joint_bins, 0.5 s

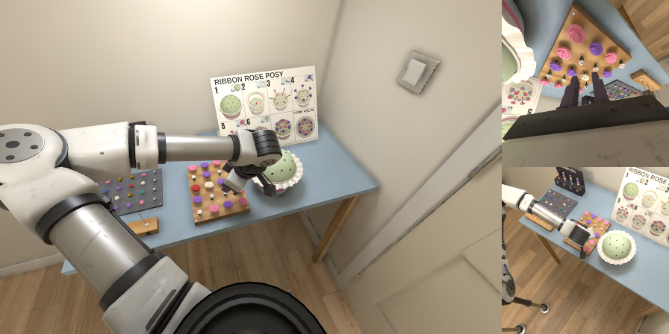R joints -61 109 96 133 103 92 41, 648 62 886, 26 42 -87, -91 42 -7, 24. Torso joints 587. Base. Camera 250 -1 1379, 69 -1 -72, -1 -100 0

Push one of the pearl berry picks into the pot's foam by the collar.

128 129 161 133 170 137 132 57 128 128 128 128
